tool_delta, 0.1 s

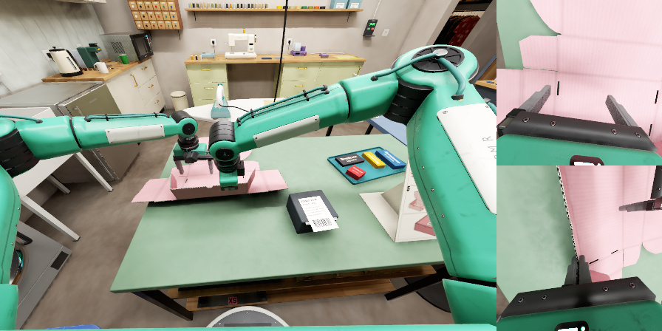R -58 414 364, -2 98 21, -11 -21 97, 3. L -210 465 489, -1 100 0, 100 1 3, 110. Base. Head -1 41. Camera 522, 0 66 75, 100 0 0

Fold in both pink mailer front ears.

R500500500500500500527
